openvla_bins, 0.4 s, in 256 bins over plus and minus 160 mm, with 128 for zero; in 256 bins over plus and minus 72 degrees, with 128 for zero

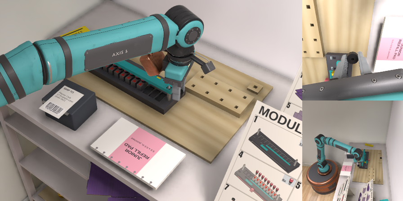R 77 -24 1241, 1 70 71, -38 66 -65, 26. Camera 1820, -1 -70 -71

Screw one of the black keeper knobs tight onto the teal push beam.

114 101 159 127 85 85 43
